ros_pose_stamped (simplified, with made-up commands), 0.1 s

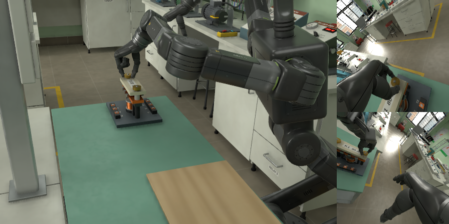R 415 -287 219, 0 0 -100, 100 0 0, 96, tips 15 -12 123, 21 106 124, 4 106 125, -13 107 122, -28 104 102. L 574 -93 131, 0 0 -100, -95 33 0, 11, tips 18 -29 124, 16 -65 125, 6 -45 63, -10 -43 56, -22 -42 51. Base. Camera 436 1139 556, -1 -91 -42, -100 0 2
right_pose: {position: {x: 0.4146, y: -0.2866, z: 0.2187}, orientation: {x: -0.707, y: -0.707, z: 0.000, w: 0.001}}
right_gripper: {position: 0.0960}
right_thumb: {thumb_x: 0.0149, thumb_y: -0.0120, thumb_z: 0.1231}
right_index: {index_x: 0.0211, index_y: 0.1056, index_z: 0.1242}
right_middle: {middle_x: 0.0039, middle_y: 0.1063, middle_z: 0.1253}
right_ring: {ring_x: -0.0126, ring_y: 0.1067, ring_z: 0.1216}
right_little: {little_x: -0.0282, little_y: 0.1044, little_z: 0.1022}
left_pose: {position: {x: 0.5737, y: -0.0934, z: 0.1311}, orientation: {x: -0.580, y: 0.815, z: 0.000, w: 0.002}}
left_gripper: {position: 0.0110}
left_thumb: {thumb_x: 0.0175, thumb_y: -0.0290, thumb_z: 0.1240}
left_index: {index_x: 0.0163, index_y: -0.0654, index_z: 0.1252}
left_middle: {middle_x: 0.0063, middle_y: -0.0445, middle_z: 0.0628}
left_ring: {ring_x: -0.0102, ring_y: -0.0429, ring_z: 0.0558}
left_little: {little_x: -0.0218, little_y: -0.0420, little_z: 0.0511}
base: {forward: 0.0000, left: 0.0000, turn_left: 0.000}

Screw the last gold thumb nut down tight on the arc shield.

right_pose: {position: {x: 0.4146, y: -0.2867, z: 0.2187}, orientation: {x: -0.707, y: -0.707, z: 0.001, w: 0.001}}
left_pose: {position: {x: 0.5733, y: -0.0943, z: 0.1298}, orientation: {x: -0.580, y: 0.815, z: 0.001, w: 0.002}}
left_gripper: {position: 0.0000}
left_thumb: {thumb_x: 0.0168, thumb_y: -0.0309, thumb_z: 0.1236}
left_index: {index_x: 0.0168, index_y: -0.0629, index_z: 0.1247}
left_middle: {middle_x: 0.0063, middle_y: -0.0446, middle_z: 0.0628}
left_ring: {ring_x: -0.0105, ring_y: -0.0423, ring_z: 0.0560}
left_little: {little_x: -0.0214, little_y: -0.0421, little_z: 0.0513}
base: {forward: -0.0001, left: 0.0001, turn_left: 0.000}
